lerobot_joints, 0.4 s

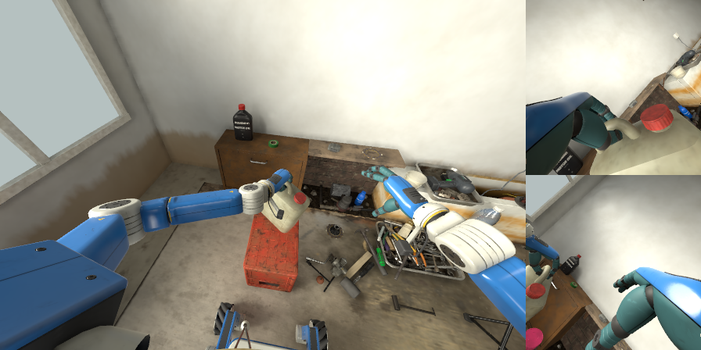R joints -7 57 -2 136 30 -37 30, 516 -241 696, 58 21 -79, 74 27 61, 96, tips 15 -12 123, 21 106 124, 4 106 125. L joints 44 40 -64 103 -9 -43 74, 626 -3 570, 49 -24 -84, -75 37 -55, 0, tips 15 -44 123, 22 -57 125, 4 -56 124. Torso joints 304. Base. Head 9 44. Camera 134 12 1098, 71 11 -70, 15 -99 0
{"right_j1.pos": -6.7, "right_j2.pos": 57.1, "right_j3.pos": -1.7, "right_j4.pos": 135.8, "right_j5.pos": 30.3, "right_j6.pos": -36.5, "right_j7.pos": 29.8, "right_grip.pos": 100, "right_thumb_x.pos": 15.1, "right_thumb_y.pos": -12.0, "right_thumb_z.pos": 123.1, "right_index_x.pos": 21.2, "right_index_y.pos": 105.6, "right_index_z.pos": 124.3, "right_middle_x.pos": 4.0, "right_middle_y.pos": 106.3, "right_middle_z.pos": 125.3, "left_j1.pos": 44.4, "left_j2.pos": 39.6, "left_j3.pos": -64.5, "left_j4.pos": 102.6, "left_j5.pos": -8.5, "left_j6.pos": -42.6, "left_j7.pos": 74.2, "left_grip.pos": 0, "left_thumb_x.pos": 14.5, "left_thumb_y.pos": -43.6, "left_thumb_z.pos": 122.9, "left_index_x.pos": 21.6, "left_index_y.pos": -56.8, "left_index_z.pos": 124.5, "left_middle_x.pos": 4.3, "left_middle_y.pos": -56.2, "left_middle_z.pos": 124.3, "t1.pos": 304.4, "forward.pos": 0.0, "left.pos": 0.0, "turn_left.pos": 0.0, "pan.pos": 8.9, "tilt.pos": 44.2}

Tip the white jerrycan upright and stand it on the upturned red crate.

{"right_j1.pos": -6.8, "right_j2.pos": 57.1, "right_j3.pos": -1.6, "right_j4.pos": 135.9, "right_j5.pos": 30.3, "right_j6.pos": -36.5, "right_j7.pos": 29.8, "right_grip.pos": 100, "right_thumb_x.pos": 15.0, "right_thumb_y.pos": -12.0, "right_thumb_z.pos": 123.1, "right_index_x.pos": 21.2, "right_index_y.pos": 105.6, "right_index_z.pos": 124.3, "right_middle_x.pos": 4.0, "right_middle_y.pos": 106.3, "right_middle_z.pos": 125.3, "left_j1.pos": 44.5, "left_j2.pos": 39.7, "left_j3.pos": -64.5, "left_j4.pos": 102.8, "left_j5.pos": -8.4, "left_j6.pos": -42.7, "left_j7.pos": 74.1, "left_grip.pos": 0, "left_thumb_x.pos": 15.2, "left_thumb_y.pos": -46.5, "left_thumb_z.pos": 122.1, "left_index_x.pos": 20.6, "left_index_y.pos": -55.8, "left_index_z.pos": 123.5, "left_middle_x.pos": 4.3, "left_middle_y.pos": -56.4, "left_middle_z.pos": 124.2, "t1.pos": 304.5, "forward.pos": 0.0, "left.pos": -0.1, "turn_left.pos": 0.0, "pan.pos": 8.8, "tilt.pos": 44.2}
